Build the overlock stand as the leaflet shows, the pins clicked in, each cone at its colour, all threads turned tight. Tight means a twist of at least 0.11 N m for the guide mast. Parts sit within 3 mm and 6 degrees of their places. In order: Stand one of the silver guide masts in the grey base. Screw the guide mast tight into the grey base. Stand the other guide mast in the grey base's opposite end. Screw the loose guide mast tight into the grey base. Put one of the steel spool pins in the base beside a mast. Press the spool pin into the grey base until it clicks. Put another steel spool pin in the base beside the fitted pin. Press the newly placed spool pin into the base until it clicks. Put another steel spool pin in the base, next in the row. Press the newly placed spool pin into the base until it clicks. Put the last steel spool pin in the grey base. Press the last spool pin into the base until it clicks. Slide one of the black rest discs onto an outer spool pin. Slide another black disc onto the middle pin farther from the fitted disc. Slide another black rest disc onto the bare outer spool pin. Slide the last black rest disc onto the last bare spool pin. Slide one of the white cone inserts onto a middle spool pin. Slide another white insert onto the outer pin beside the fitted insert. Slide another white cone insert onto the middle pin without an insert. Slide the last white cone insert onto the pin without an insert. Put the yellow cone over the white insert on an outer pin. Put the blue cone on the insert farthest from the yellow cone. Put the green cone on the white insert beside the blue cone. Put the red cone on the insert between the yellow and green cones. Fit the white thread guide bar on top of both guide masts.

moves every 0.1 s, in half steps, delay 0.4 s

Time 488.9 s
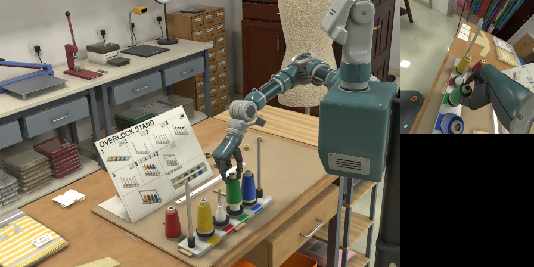C524 R516693599513598483420501440020t515522624i515570625m507545563r490543556l478542551e589627674

hold
R502504499t501509498i501492498
R502502499t499500500i500500501
R500500498t500499500i500501500
R500496498t500499500i500502500
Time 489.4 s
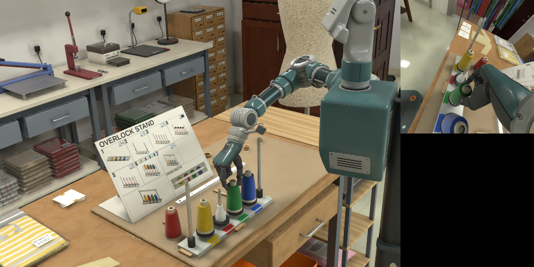C524 R516698599513598483420500440020t516522624i516570625m507545563r490543556l478542551e588628674

R500480500t500498500i500502500
R497462503t500498500i500503500
R493452504t500494500i500506500m500499504r500498504l501498502
R487456501t500499500i500503500m500500506r500499503l501498503
R469466493t499494500i499507500m500500506r500498507l500498505
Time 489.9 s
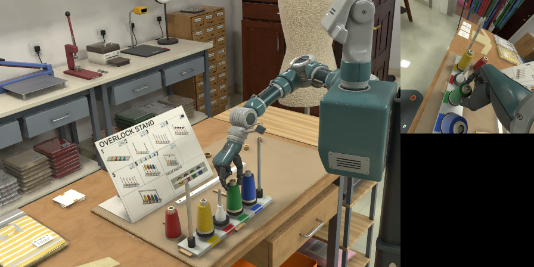C524 R516697599513598484420501440024t516519624i516572625m507545563r490543556l478542551e588628674

R447478481m499500506r500500504l500499504e452488485
R424490472500502500500m499499505r500500504e430494473
R412498463i500502500r500500502l501500502e420502465
R407506458500504502500m500499502r500500502e419512458
R410512456500506502500l500500502e421516452
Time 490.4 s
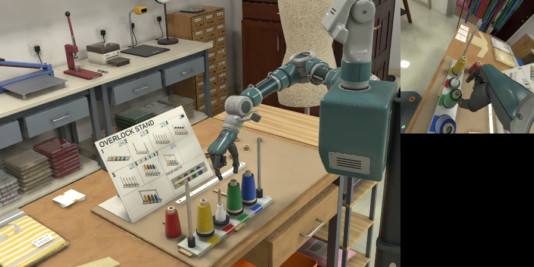C524 R511687600513598484420501440033t515514624i515579626m507545569r490541561l478539555e587625673

R412518455500506502500r500499501l500500502e422516447
R415524453500506502500r500499501e429522444
R416528454500506502500r500499501e430524438
R424532455500506502500
R443530464r500500501
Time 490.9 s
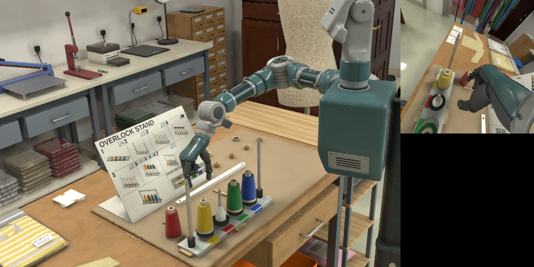C524 R487688590513598483418500442036t515511624i515582625m506543574r490541564l479539559e566625663

R461522474500504502500
R481512485
hold
hold
hold
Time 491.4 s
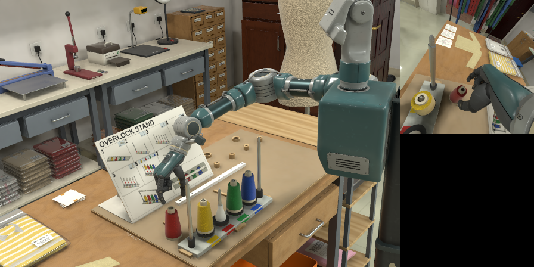C524 R468695580512597481416500446036t515511624i515582625m506543574r490540566l479539560e549631648

hold
R503512497
R503524497502500500500
R503540497
R502548499
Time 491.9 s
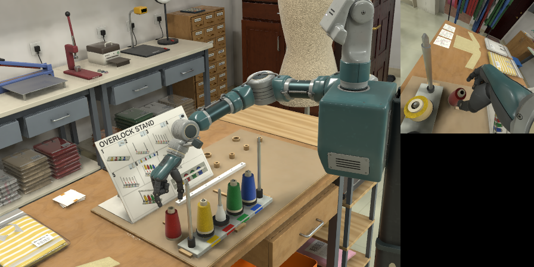C524 R466696579511598481415499447036t515511624i515582625m506543574r490540566l479539560e547633646

R502544499
R501532496e498516491
R501516496
hold
hold
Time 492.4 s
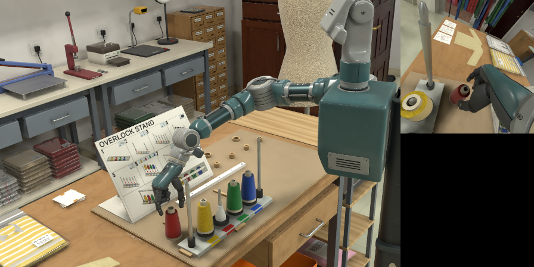C524 R466705579511598482415500447036t515511624i515582625m506543574r490540566l479539560e547637645

Rt500503500i500497500
Rt500505500i500495500
Ri500495500
Rt500504500i500495500
Rt500504500i500495500
Rt500504500i500495500
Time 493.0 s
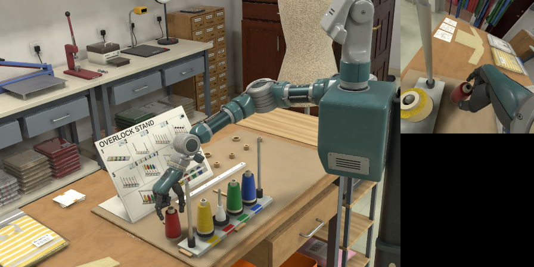C524 R466708579511598481415499447034t515512624i515581626m506543574r490540566l479539560e547639644

Rt500504500i500494500
Rt500504500i500494500
Rt500504500i500499500
Rt500506499i500494499r500500499l500500499
Rt501512498i502487497m500500497r500500497l501500497
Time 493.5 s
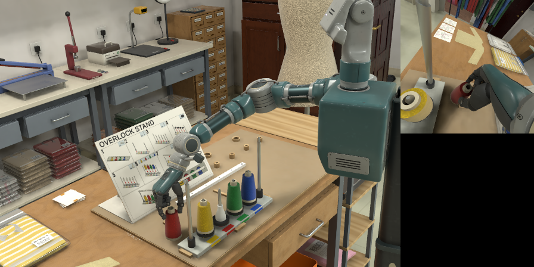C524 R466708579511598481415499447024t515519624i515573626m506543574r490540566l479539560e547639644

Rt501517496i502481495
Rm500500497r500500497
Rt501518496i502481495m500500497r500500497l501500497
Rm500500497
Rm500500497r500500497
Rm500500497r500500497l500500498
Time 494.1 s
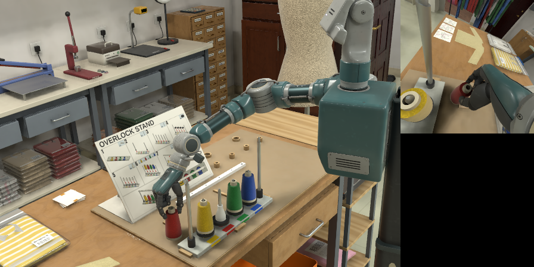C524 R466708579511598481415499447020t515521624i515570625m506543571r490540563l479539557e547639644

R502496499
R502480499m500500497r500501497l500501498
R506456499
R521432505500496500500
R540416514500494500500m500501498r499501499l500501499e524450539
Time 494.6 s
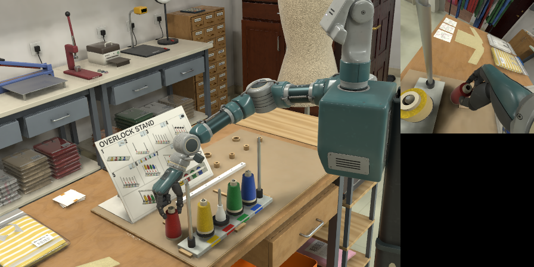C524 R466708579511598481415499447020t515521624i515570625m506543567r490540559l479539554e547639644

R554412523500494500500
R562414525500492500500
R568420526500490500500m500501500r500502499l500501499
R572424527500490498500
R576430528500490498500e558464542
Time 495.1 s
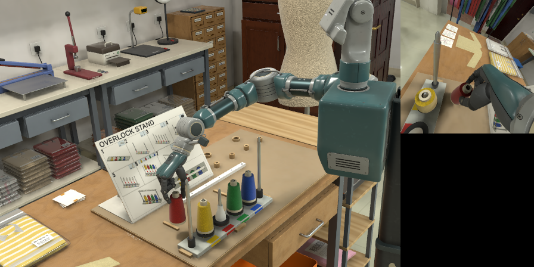C524 R472693581511598482417499444021t515521624i515570625m506544563r490541557l479541552e550631650

R574438528500492498500e559466539
R562454523500494498500
R548472515500496498500
R525488506
R508496500
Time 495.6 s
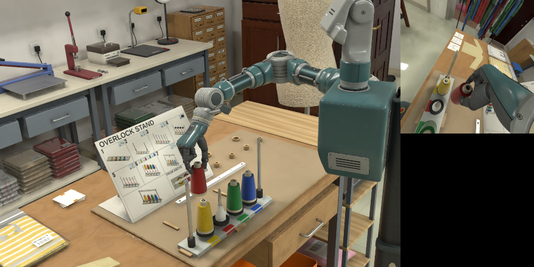C524 R491673589512598483422499438021t515521624i515570625m506545563r490543556l478542551e565620663

hold
hold
R510500484
R519500472
R522502466500500498500
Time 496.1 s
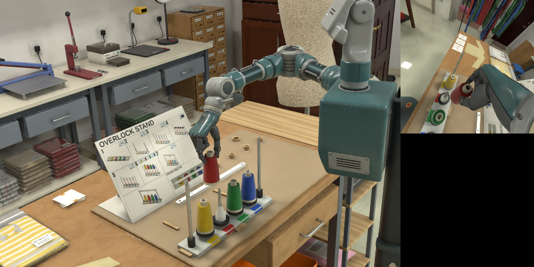C524 R499668593513598484423500436021t515521624i515570625m506545563r490543556l478542551e574617668

R520504470
R516512475
R512520482
R509536490
R503552495e496520499
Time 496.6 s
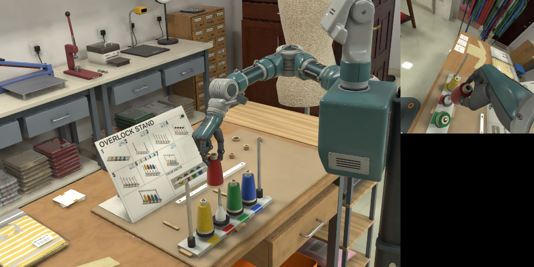C524 R502669588514598484423501436021t515521624i515570625m506545563r490543556l478542551e573616667

R500568498e494530499
R500576498e493534496
R502580499
R503576497
R503560497
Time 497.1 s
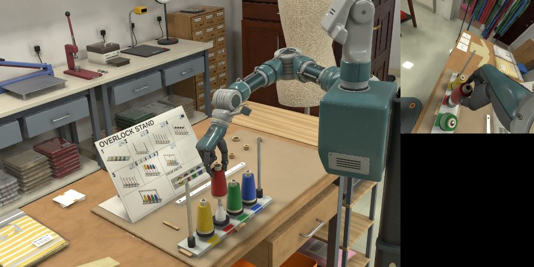C524 R504676585514598484423501436021t515521624i515570625m506545563r490543556l478542551e572619667

R501542496
R501522496
hold
hold
Rt500514497i502486497
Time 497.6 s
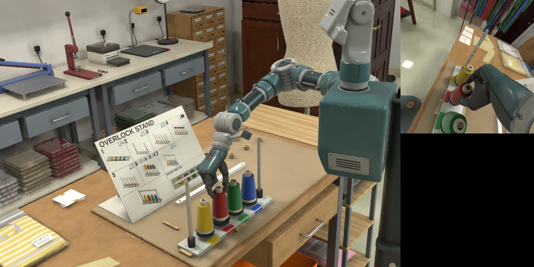C524 R504697585514598483423501436021t515521624i515570625m506545563r490543556l478542551e571628666

Rt500505499i501495499
Rt500499500i500501500
Rt500499500
Rt500498500i500502500
Rt500498500i500502500
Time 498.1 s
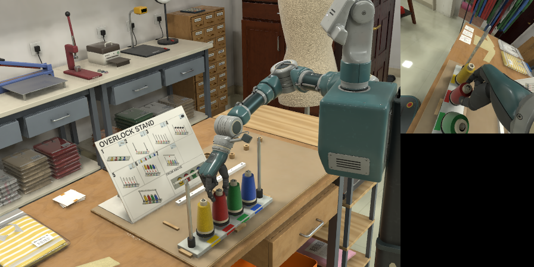C524 R504698585514598483423500436022t515521624i515570625m506545563r490543556l478542551e570630666

Rt500495500i500506500m500500502r500499501l500499501
R500498498t500495500i500507500m500499505r500499502
Rt500497500i500505500m500498507r500498506l500499504
Rm500499507r500499504l501497505
Rm500500506r500499507l501499506
Rr500499505
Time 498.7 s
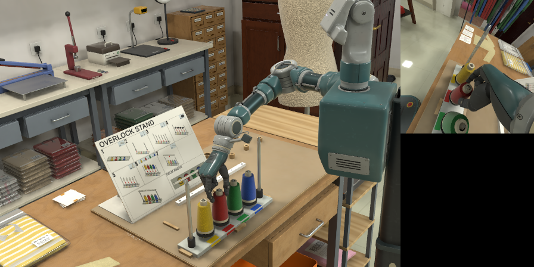C524 R504699585514598484423501436029t515516624i514576625m506545564r490543556l478541551e570630666

R501496496m500500502r500499503l500501503
R498478500m500500501r500500502l500500502
R495454505
R490434518502508500500e512462509
R487424530501518502500t500498500i500503500e520454513
